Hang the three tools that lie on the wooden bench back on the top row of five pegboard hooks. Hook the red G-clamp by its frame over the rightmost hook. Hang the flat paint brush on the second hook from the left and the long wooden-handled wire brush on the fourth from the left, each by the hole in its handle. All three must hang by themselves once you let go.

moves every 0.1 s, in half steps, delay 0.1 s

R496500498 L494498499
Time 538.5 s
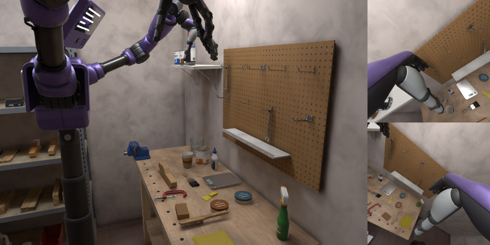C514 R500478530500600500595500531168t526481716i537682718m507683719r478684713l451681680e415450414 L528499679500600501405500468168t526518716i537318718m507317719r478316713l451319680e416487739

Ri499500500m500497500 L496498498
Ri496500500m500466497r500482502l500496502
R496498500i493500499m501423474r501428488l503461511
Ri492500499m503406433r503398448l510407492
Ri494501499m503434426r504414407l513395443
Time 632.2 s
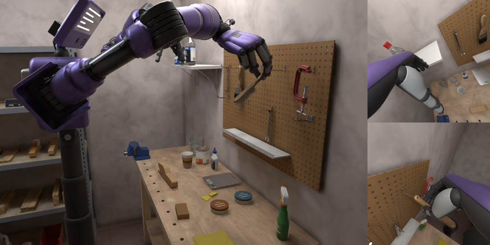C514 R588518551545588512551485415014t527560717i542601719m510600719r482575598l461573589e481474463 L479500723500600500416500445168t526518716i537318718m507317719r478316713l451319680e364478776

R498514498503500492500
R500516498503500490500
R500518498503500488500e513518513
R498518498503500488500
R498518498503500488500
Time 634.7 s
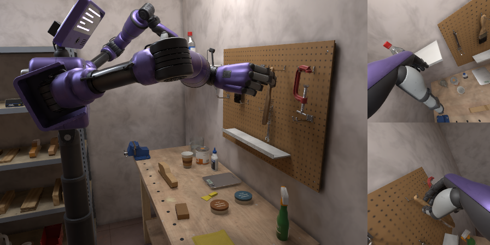C514 R598528556591530528534481408014t527560717i542601719m510600719r482575598l461573589e487501454 L479500722500600500416500445168t526518716i537318718m507317719r478316713l451319680e364478776

R510512505509502493500t501546481e522548526
R508512505507502493500e523558530
R508510505507502495500e522562526
R508510505507500495500e520558528
R510510503507500493500e518556528
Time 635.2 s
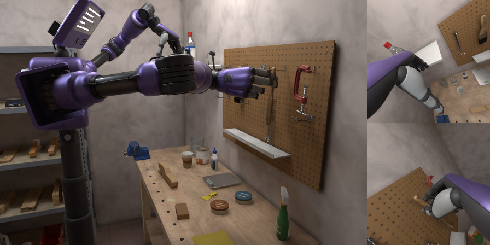C514 R601528557593523528532485406014t527560717i542601719m510600719r482575598l461573589e490510455 L479500722500600500416500445168t526518716i537318718m507317719r478316713l451319680e364478776

R510510505507500493500e516560524
R508510505507500493500e516562525
R508508503507500495500e514558525
R508508503505500494500e512550525
R506508503
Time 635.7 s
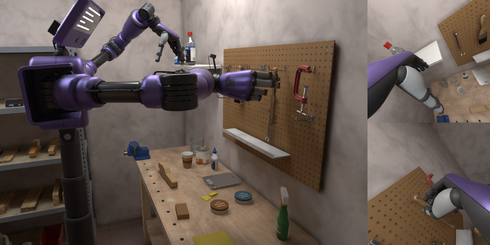C514 R604529559595514529531489406014t527560717i542601719m510600719r482575598l461573589e492525457 L479500722500600500416500445168t526518716i537318718m507317719r478316713l451319680e364478776

R502506500
hold
hold
hold
R496498498500500500500
hold
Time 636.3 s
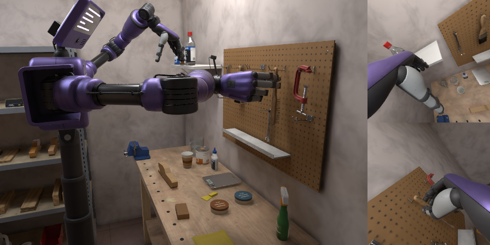C514 R604529559595513529531489406014t526560717i542601719m510600719r482575598l461573589e492526457 L479500722500600500416500445168t526518716i537318718m507317719r478316713l451319680e364478776

hold
hold
R496498498t501545482i495478491
R496498498
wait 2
Rt500533489i497484494m500481491r500500499l499500500
Rt500510498i499495499m500494498r501500500
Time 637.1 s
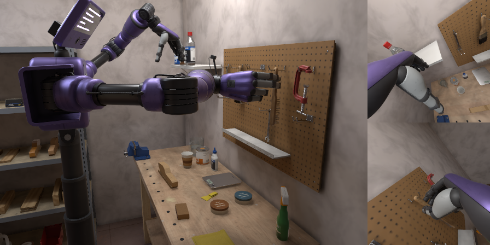C514 R604529559595513529531489406014t526560717i541601719m509600719r482575598l461573589e492526456 L479500722500600500416500445168t526518716i537318718m507317719r478316713l451319680e364478776

Rt500499500i500501500m500501500
Rt500498500i500503500m499502500
R496498500t500498499i500504499m500503499
Rt500497499i500504500m500505500r500500501l500500501
Rt500489499i500512500m501514500r500496505l501498506
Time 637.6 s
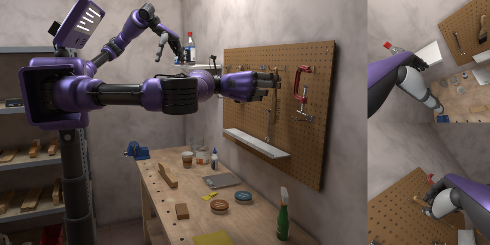C514 R604529559595513529531489406021t526556718i541604719m509603719r483575598l460573589e492526456 L479500722500600500416500445168t526518716i537318718m507317719r478316713l451319680e364478776

Rt500489500i500512500m501513500r500496511l502496509
Rt500493500m501509500r500499508l501498506
Rr500499505l502497506
R496498500t500501500r499499504l502498505
R492502497r499499504l502498505e508518521
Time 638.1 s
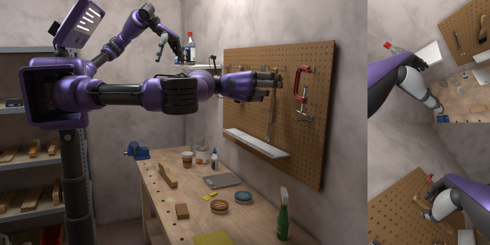C514 R604529559595513529531489406044t526546717i541617719m511616719r483571608l462569599e492526456 L479500722500600500416500445168t526518716i537318718m507317719r478316713l451319680e364478776

R488504497r499500504l501500503e509528517
R478500494r500500504l500501503e505540514
R467494489500500502500e501548506
R453490484500498504500r500500502e496552496
R441490481500494504500r500500501e491556487
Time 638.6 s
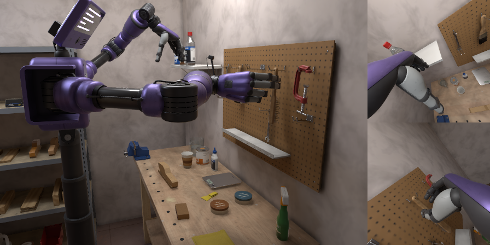C514 R599529557594516529531489406044t526547717i541617719m511616719r483571615l462569604e491534453 L479500722499600500416500446168t526518716i537318718m507317719r478316713l451319680e364478776

R434490478499490506500e484558475
R430486474499488508500e479556468
R426486469497484512500e473538459
R426486469497484514500
R434488474497484514500
